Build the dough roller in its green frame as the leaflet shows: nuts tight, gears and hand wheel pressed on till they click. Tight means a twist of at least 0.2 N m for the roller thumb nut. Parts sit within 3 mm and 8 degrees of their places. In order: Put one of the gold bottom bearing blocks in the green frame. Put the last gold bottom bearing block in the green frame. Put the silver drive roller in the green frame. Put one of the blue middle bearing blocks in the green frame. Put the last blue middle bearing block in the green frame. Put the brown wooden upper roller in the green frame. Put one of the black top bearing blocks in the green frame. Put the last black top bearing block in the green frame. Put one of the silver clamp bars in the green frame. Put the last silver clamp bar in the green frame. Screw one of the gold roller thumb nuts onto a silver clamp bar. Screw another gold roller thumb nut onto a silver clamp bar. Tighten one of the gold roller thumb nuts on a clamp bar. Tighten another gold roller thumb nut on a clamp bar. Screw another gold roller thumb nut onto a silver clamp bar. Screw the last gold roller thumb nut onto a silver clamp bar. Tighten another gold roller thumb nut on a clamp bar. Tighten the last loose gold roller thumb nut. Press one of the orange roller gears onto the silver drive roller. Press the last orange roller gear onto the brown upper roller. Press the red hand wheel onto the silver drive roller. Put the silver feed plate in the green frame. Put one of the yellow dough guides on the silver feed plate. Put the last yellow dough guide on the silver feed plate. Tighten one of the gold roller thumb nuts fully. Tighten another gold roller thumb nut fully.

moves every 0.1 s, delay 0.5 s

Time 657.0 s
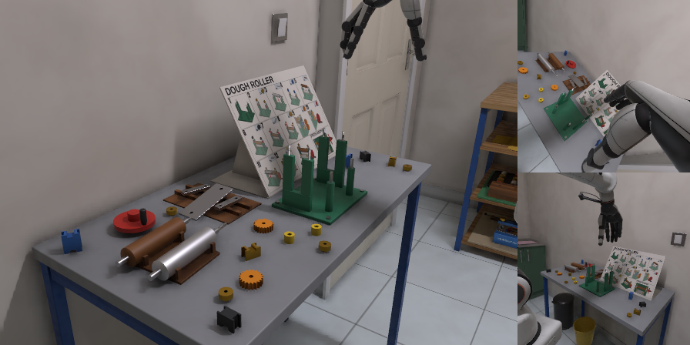C522 R573535520500600500403501523136t521485675i530648677m506649678r482650673l460647646e682474448

hold
B502503496
B508511487
B516522475
R498500498 B524532463
B531539452
B535544446
B538547441
B538548440
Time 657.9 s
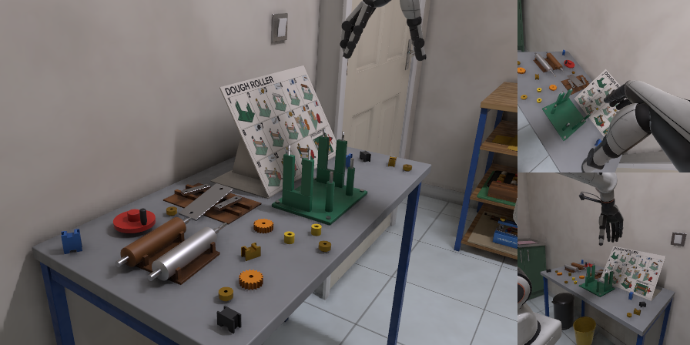C522 R572535521500600500404500526136t521484675i530648677m506649678r482650673l460647646e678474444

B537547442
B534543448
B529536455
B521528466
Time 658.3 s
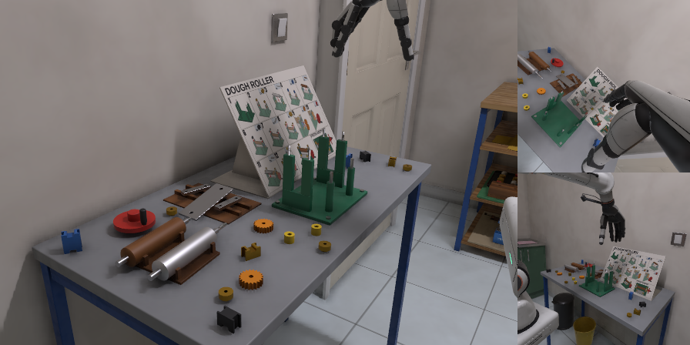C522 R566535524500600500409500541136t521484675i530648677m506649678r482650673l460647646e658474432

B513518478
hold
hold
hold
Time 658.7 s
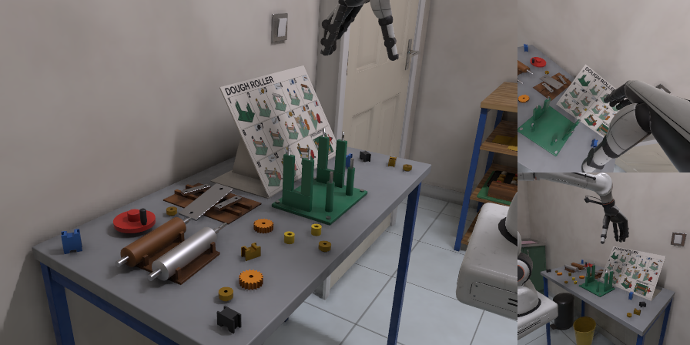C522 R559535529501600500417501555136t521484675i530648677m506649678r482650673l460647646e636474423

hold
hold
R504506503t500505501i500495501m500494500r500495500l500496502
R509513508500499500500t500511501i500489501m500489500r500489500l500492504
